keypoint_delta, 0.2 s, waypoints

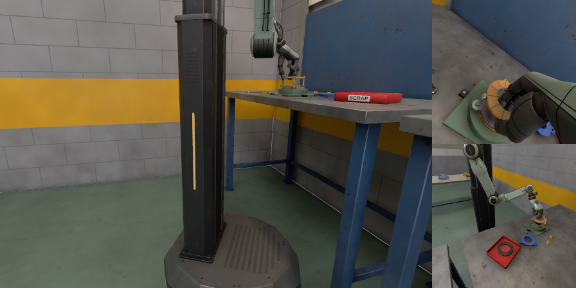R 393 -25 1393, 0 100 3, 96 -1 28, 23, tips 19 37 148, 31 78 150, 8 79 149, -13 52 67. Base. Camera 942, 0 26 97, 100 -1 0

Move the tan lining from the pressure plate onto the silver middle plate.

R500507500514500504486500496t504537485i497481493m499481492r500500500 B500500500
